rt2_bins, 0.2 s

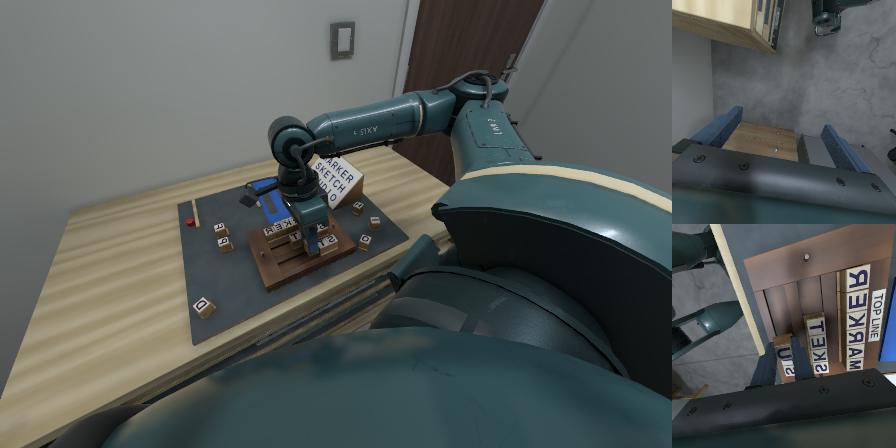R 330 -235 76, -11 3 -99, 95 -28 -12, 21. L 349 431 147, 1 -1 -100, -95 30 -1, 110. Base. Head -46 46. Camera 85 -58 435, 48 -50 -72, -72 -69 0

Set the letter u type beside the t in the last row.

0 128 128 124 127 129 128 255 128 128 128 128 128 128 0 128 128 128 128 128
